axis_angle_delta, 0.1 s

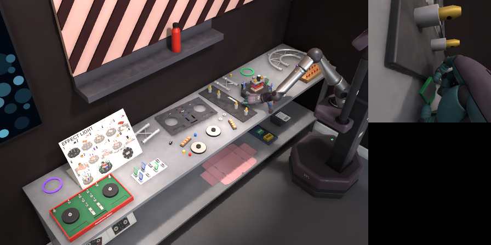R 494 469 6, 65 -18 -74, 46 87 19, 26, tips 16 19 106, 16 75 107, 7 43 74, -9 40 66, -21 39 59. Base. Camera -720 2075 1588, 57 -48 -67, -65 -76 -1

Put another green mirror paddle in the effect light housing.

position: 0.1 0.0 -0.1; gripper: 2.0; thumb: 0.1 0.6 0.0; index: 0.1 -0.6 0.1; middle: 0.0 0.0 0.0; ring: 0.0 0.0 0.0; little: 0.0 0.0 0.0
base: 0.0 0.0 0.0
